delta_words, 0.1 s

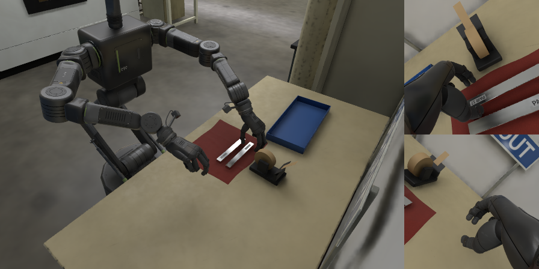R -10 689 631, 30 94 -17, 82 -35 -46, 32, tips 16 23 125, 24 70 125, 7 70 125, -10 40 66, -22 39 60. L 202 758 834, -7 99 -9, -78 0 63, 50, tips 15 -14 125, 24 -79 126, 6 -79 125, -10 -39 65, -22 -39 59. Base. Camera 1592, 0 64 76, 100 0 0

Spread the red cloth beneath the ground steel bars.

R right 0t500500500i500500500m500500500r500500500l501500500 L right 14 away 13 tipnear 2 tipleft 1 open 1t500500500i500499500m500500500r500499501l500500501 B500500500
